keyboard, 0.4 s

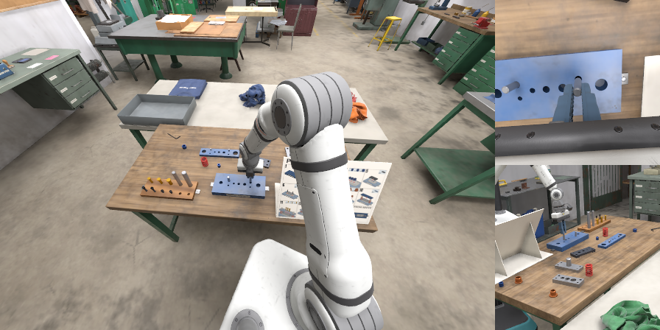R 15 672 462, 2 99 13, 100 -1 -9, 10. Base. Camera 766, 0 79 62, 100 0 0

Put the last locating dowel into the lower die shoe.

> d1 f5 x10
